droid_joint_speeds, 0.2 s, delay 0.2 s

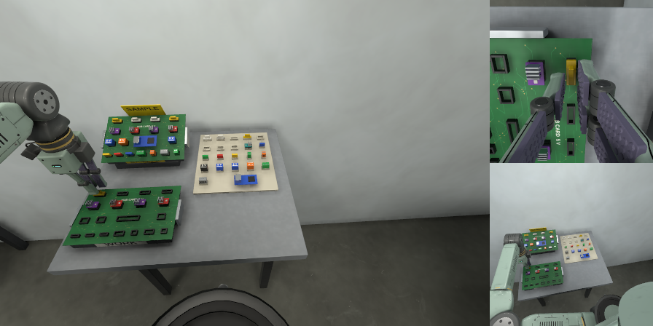R joints -79 103 87 96 77 91 -96, 680 264 74, 0 0 -100, 98 -20 0, 12. Torso joints 618. Base. Camera 234 -21 529, 67 -18 -72, -26 -96 0

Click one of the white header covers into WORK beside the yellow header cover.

[0.01, 0.09, -0.09, 0.60, -0.12, -0.09, -0.61, 0.90, 0.000, 0.000, 0.000, 0.00]
